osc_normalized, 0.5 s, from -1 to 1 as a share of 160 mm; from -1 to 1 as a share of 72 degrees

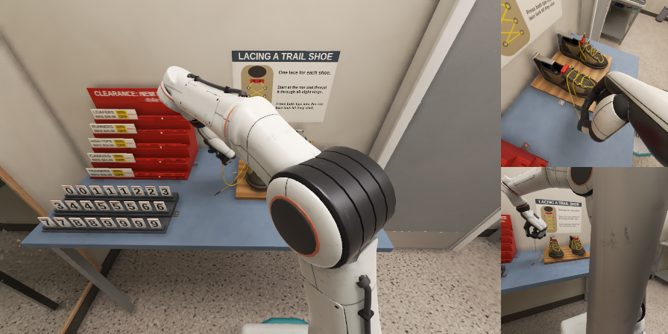R 611 272 170, 35 28 -89, 2 -96 -29, 0, tips 24 58 154, 26 75 156, 9 64 89, -14 60 80, -31 59 73. Base. Camera 27 159 587, 78 1 -63, 2 -100 0

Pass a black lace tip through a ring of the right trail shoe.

[0.428, -0.141, -0.011, 0.390, 0.055, -0.613, 1.00, 0.000, 0.000, 0.000, 0.000, 0.000, 0.000, 0.000, 0.000, 0.000, 0.000, 0.000, 0.000, 0.000, 0.000, 0.000, 0.000, 0.000, 0.000]
